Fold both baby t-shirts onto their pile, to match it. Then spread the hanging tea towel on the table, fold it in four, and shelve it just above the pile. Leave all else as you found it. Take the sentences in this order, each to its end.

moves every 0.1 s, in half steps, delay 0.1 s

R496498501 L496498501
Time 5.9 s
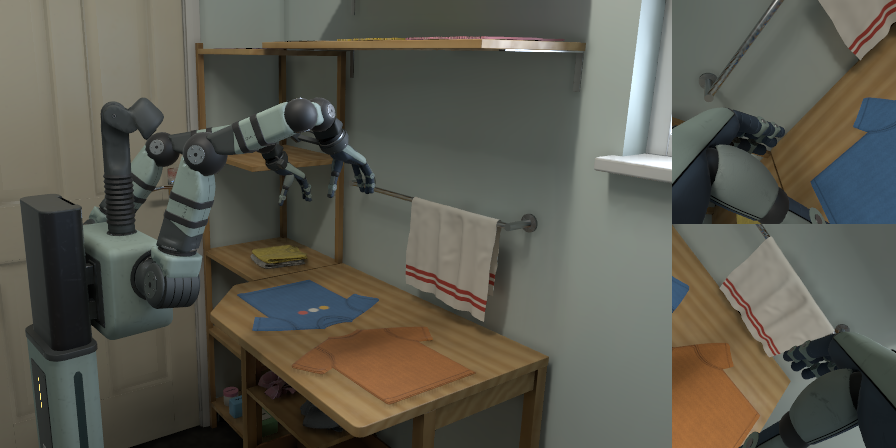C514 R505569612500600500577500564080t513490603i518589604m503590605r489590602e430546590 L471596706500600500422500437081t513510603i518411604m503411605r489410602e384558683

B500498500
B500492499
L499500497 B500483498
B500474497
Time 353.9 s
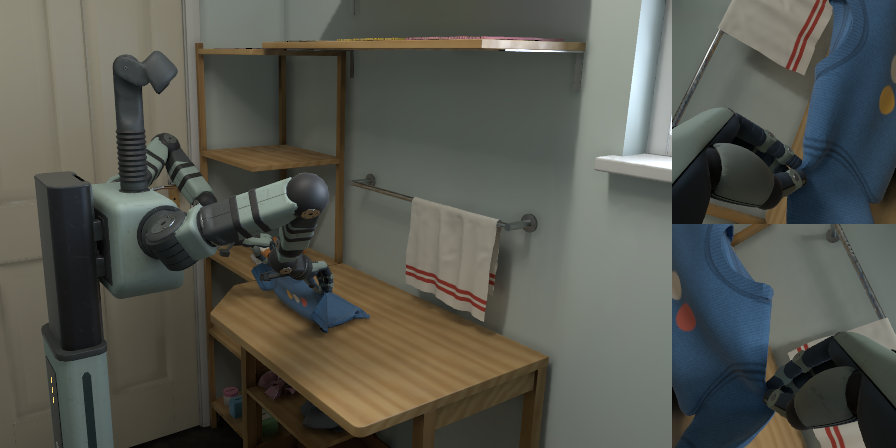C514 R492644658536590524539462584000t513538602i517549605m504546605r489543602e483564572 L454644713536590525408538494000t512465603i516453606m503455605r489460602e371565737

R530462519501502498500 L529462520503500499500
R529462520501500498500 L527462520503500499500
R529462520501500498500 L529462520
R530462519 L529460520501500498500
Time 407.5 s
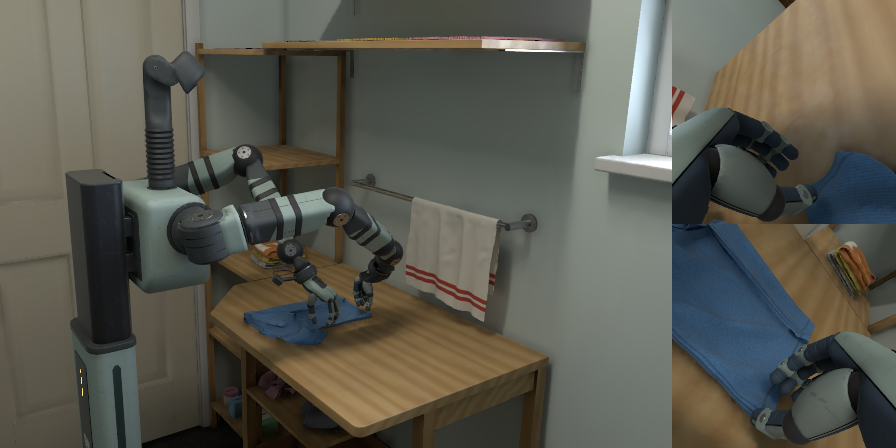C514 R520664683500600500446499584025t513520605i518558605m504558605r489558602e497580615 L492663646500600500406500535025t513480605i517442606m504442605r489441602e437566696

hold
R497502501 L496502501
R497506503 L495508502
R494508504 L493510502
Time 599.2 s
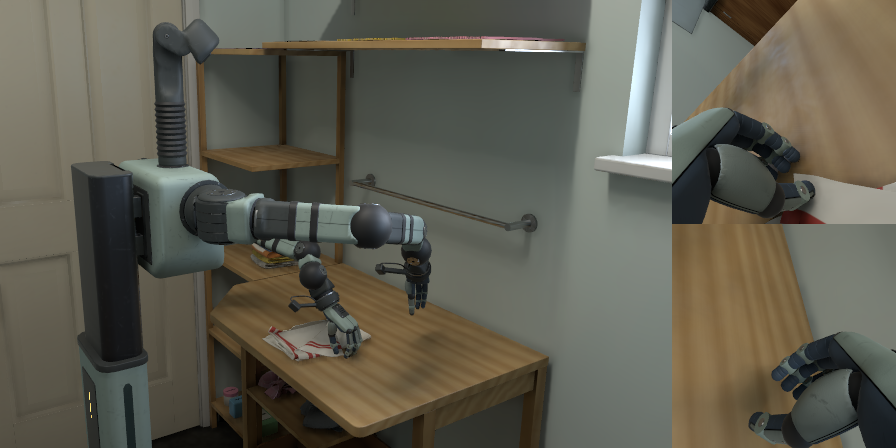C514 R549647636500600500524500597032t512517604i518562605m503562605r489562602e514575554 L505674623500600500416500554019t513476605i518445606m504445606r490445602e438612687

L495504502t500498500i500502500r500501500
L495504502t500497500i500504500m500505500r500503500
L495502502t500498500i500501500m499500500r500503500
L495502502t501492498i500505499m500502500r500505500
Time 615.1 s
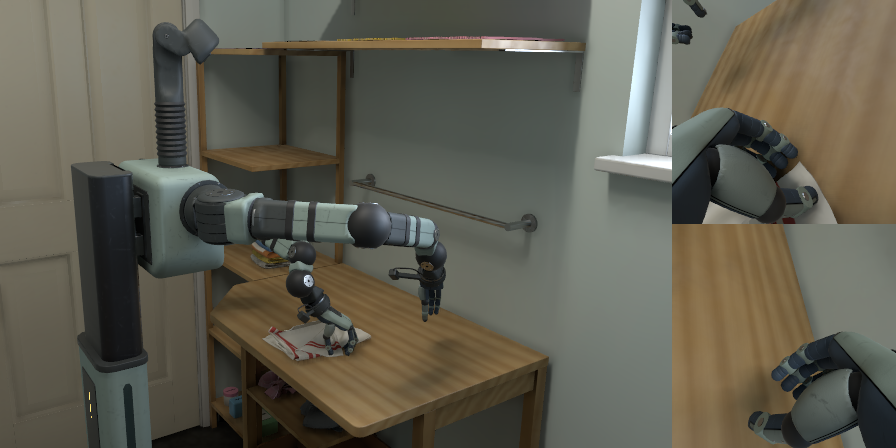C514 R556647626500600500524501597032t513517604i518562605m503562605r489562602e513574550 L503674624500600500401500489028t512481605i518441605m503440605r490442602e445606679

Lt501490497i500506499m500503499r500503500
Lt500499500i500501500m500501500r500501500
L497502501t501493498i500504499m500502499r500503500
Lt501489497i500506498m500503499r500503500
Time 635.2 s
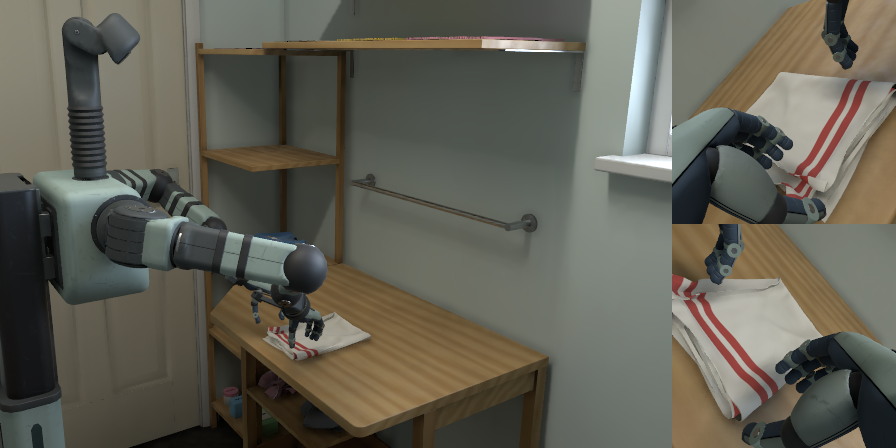C514 R479661618487597518561493579050t512508604i518571605m503571605r489571602e483587524 L459661645512597480404507473050t512492605i518430605m503429605r489429602e377583686

R485510507502504501500 L503510499499494497500e501518496
L501504498499496497500
hold
L498498499500500500500
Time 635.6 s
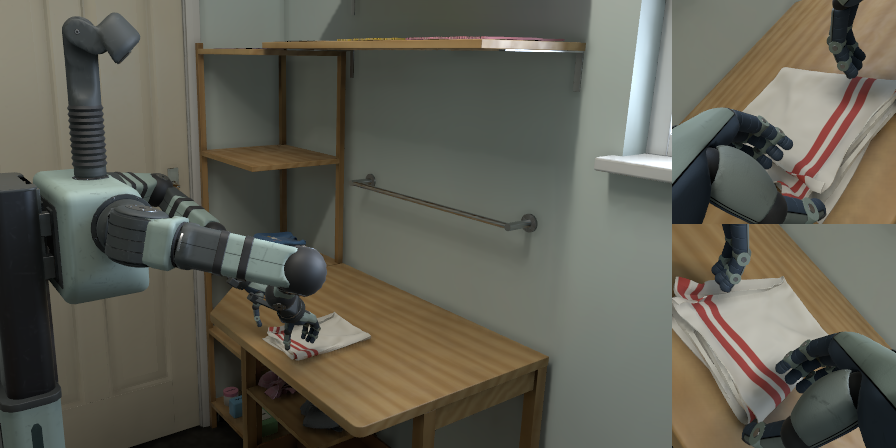C514 R477663619487597520563493577050t512508604i518571605m503571605r489571602e483589527 L459663645514597480405507470050t512492605i518430605m503429605r489429602e377586686

R498498499
hold
R497502501 L501504498
R499506504 L501508498
R499510504 L499510496
R499510504 L499510496
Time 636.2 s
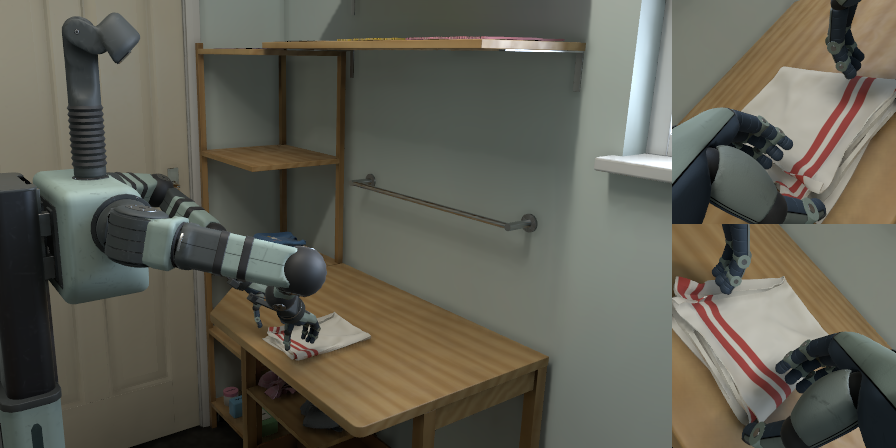C514 R477663620487597520563493577050t512508604i518571605m503571605r489571602e483589527 L460664645514597480405507470050t512492605i518430605m503429605r489429602e378586686

R497508501 L501510496
R497508501e498514499 L501510498
R499508502e497514501 L499510497
R499508502502500501500 L499510497
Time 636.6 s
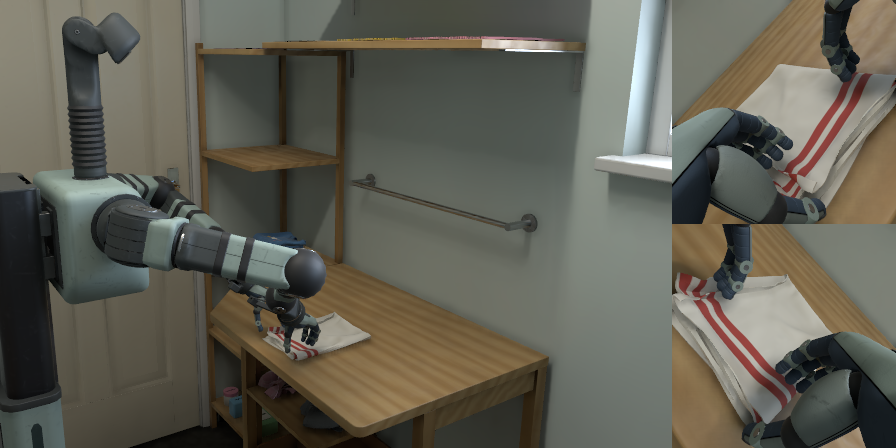C514 R477665621487597520563493577050t512508604i518571605m503571605r489571602e482591528 L460666645514597480405507470050t512492605i518430605m503429605r489429602e379588685

R499508502 L501510498
R498510499 L499510497
R498510499 L499510497
R498510499 L498510499
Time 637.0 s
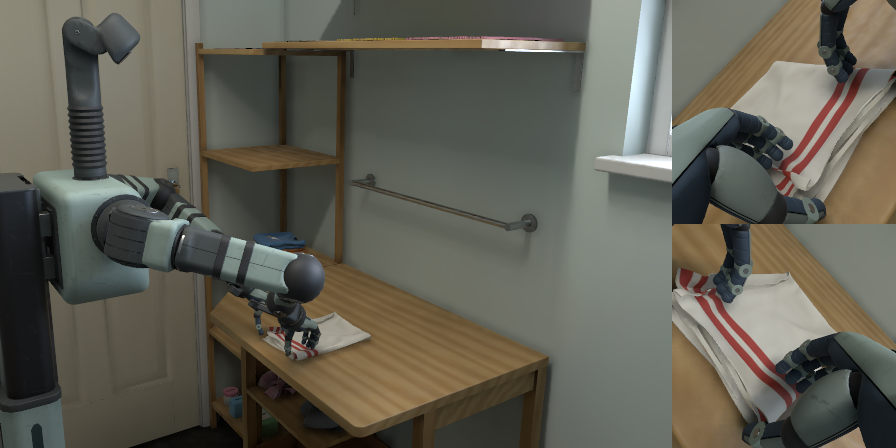C514 R477668621486597520563493577050t512508604i518571605m503571605r489571602e482593528 L460668645514597480405507470050t512492605i518430605m503429605r489429602e379589684

R498510499 L498510499
R498510499 L498510499
R498510499 L498510499
R498508499 L498508499
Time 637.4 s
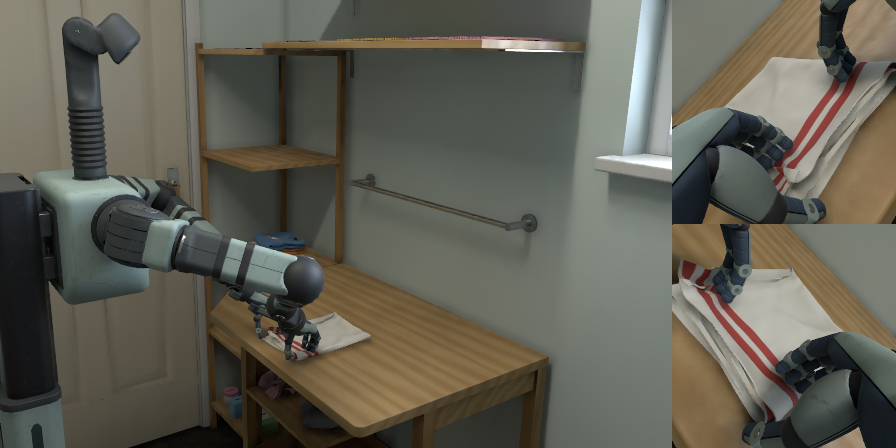C514 R477670621486597520563493577050t512508604i518571605m503571605r489571602e482594529 L460671644514597480405507470050t512492605i518430605m503429605r489429602e380590684

R498508499 L498508499
R499506497 L498506499
R499504497 L498506499
R498498499 L498498499
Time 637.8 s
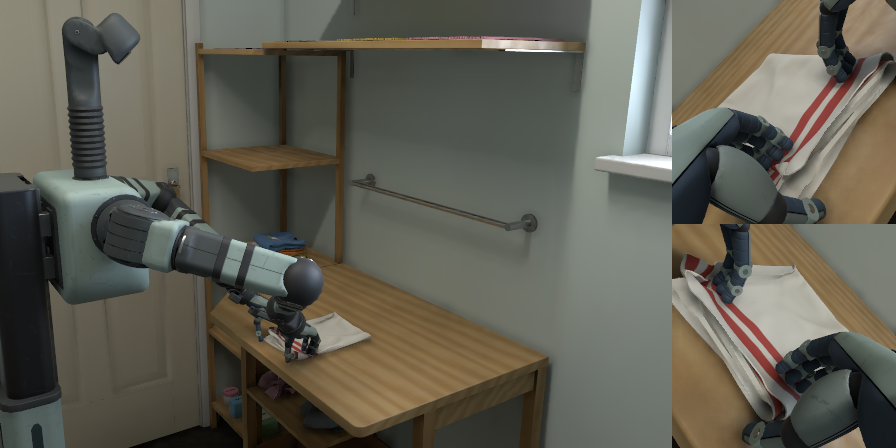C514 R477672621486597521563493577050t512508604i518571605m503571605r489571602e481595529 L460673645514597480405507470050t512492605i518430605m503429605r489429602e380591684

R498498499
hold
hold
Rm501500501
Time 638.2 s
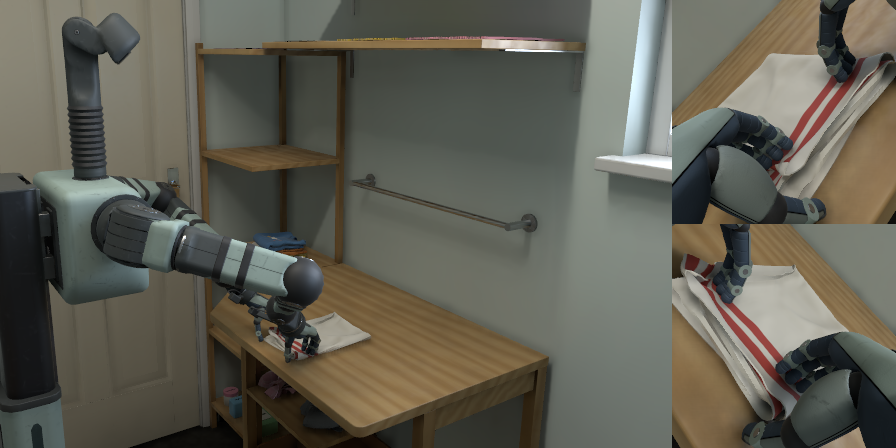C514 R477672621486597521563493577050t512508604i518571605m503571605r489571602e482595529 L460673645514597480405507470050t512492605i518430605m503429605r489429602e380591684

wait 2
R499500497497500501500 L500500500499500502500
R499502497 L501502498499500504500
L501502498
R497502497499500502500 L497502497
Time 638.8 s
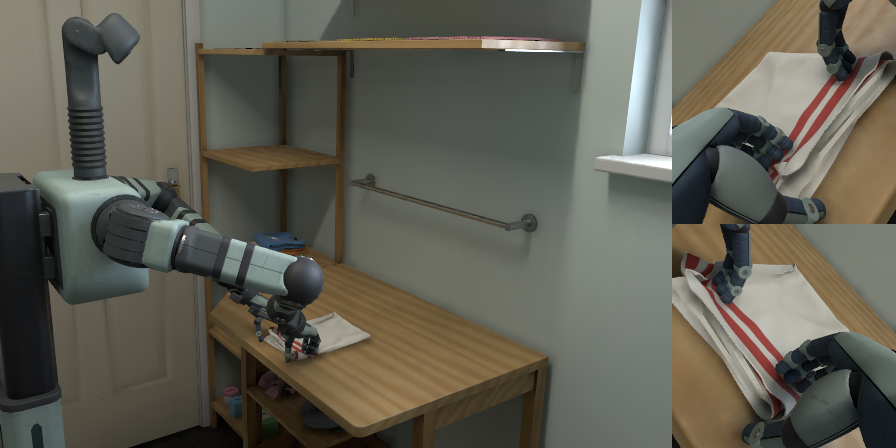C514 R477672621486597520563493577050t512508604i518571605m504571606r489571602e482594529 L460673644512597480405506470050t512492605i518430605m503429605r489429602e380591683

R491502495m499500499 L491502495m501500500
R486502491 L488502492
R484502490 L486502491
R484502490m500499500 L484500490
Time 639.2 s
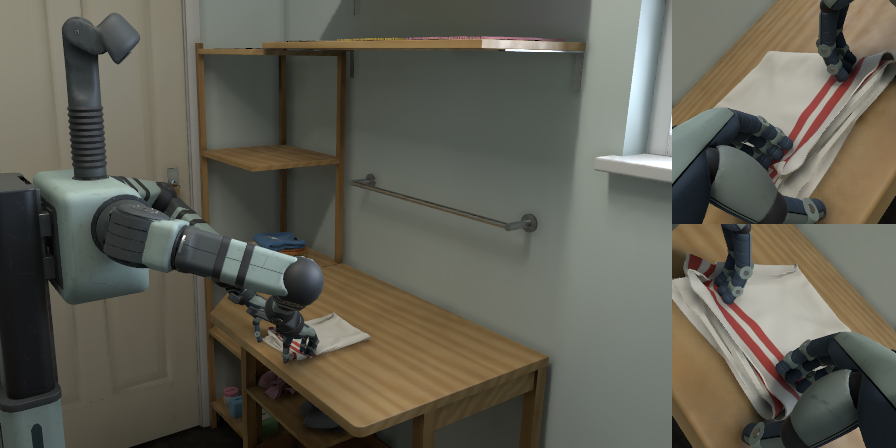C514 R476672620485597520563494577050t512508604i518571605m503572605r489571602e482594529 L459673644512597480405506470050t512492605i518430605m504429605r489428602e380591683

R484502490m500498500 L484502490
R487502489 L485502488
R487502489m500498501 L487500489
R486502491 L486500491r500502499
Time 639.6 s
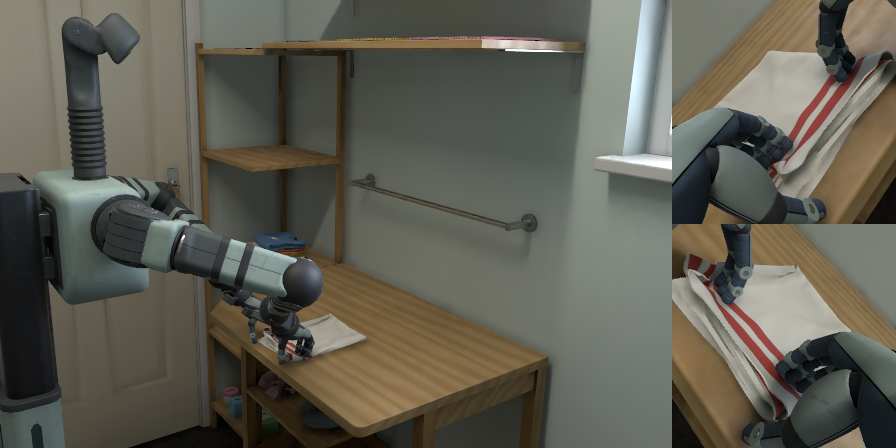C514 R473672618485597520563494577050t512508604i518571605m503571605r489571602e482595527 L456673642512597480405506470050t512492605i518430605m504429605r489428602e379591684

R486502491 L486502491m499500500
R485502488 L486502491
R485504488r501499500 L486500491
R486504491500500500500 L486500491500500500500r501501501
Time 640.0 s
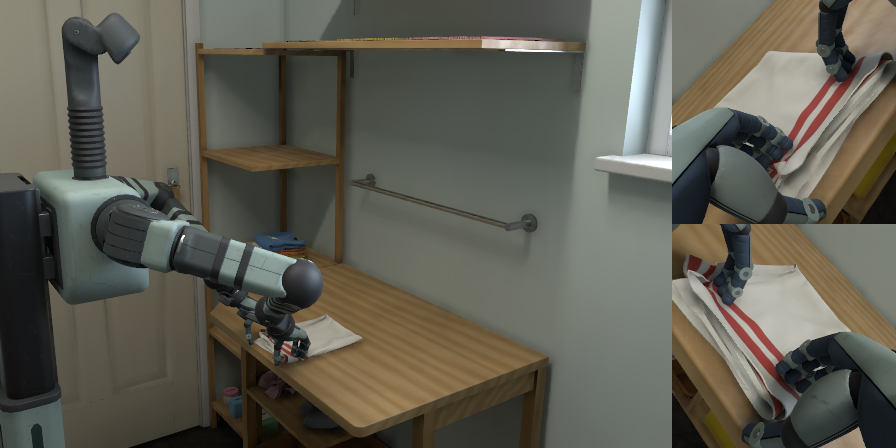C514 R471672617485597520563494577050t512508604i518571605m503571605r489571602e481595526 L454673640512597480405506470050t512492605i518430605m503429605r489429601e378591684

R486504491502500494500r500499500 L488502492504500495500m500501500
R488506492506500489500r499500500 L492504493508500490500
R490506492508498488500m500498500 L492504493508500488500
R490506492508498488500 L491504495509500486500
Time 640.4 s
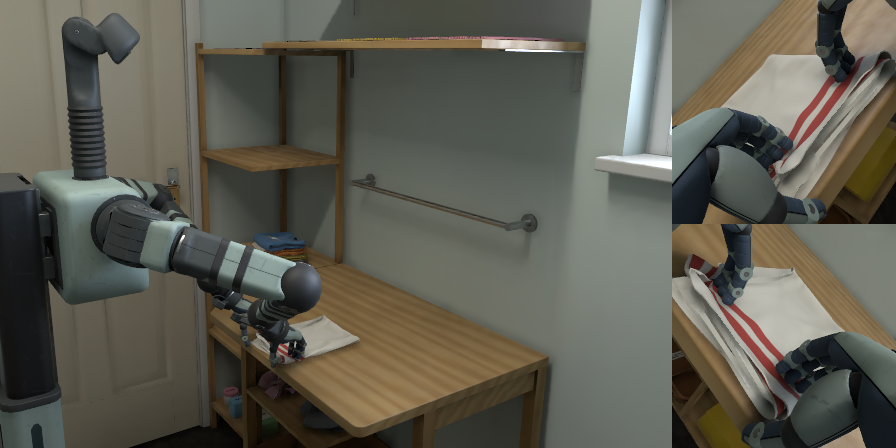C514 R469672616491597523563488577050t512508604i518571605m503571606r489571602e481596525 L452673639517597483405511470050t512492605i518430605m503429605r490429602e377593684

R490506492508500488500 L491504495507500486500r499500500
R490506492508500488500 L491504495507502486500
R491506495508500488500 L491504495508500488500
R491506495508500488500t500501500i500499500r500499500 L492504493508500488500t500499500i500501500m500501500r500501500
